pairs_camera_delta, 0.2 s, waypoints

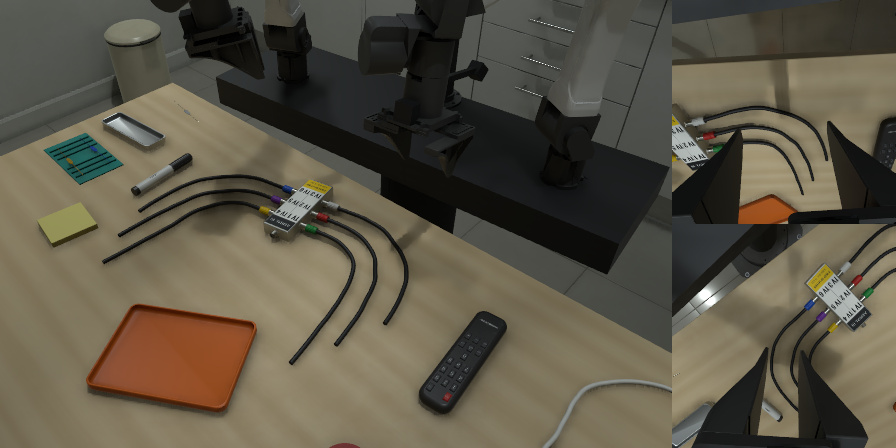R -124 -251 962, 19 75 63, 10 63 -77, 27. L 140 -96 906, -8 85 52, 76 39 -52, 75. Camera 656, -2 -76 -66

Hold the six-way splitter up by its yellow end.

R: position x=-10 y=+2 z=-4 rotation rx=+1.0 ry=+8.7 rz=+4.5 | L: position x=-44 y=-13 z=+34 rotation rx=-2.5 ry=-2.3 rz=+0.2
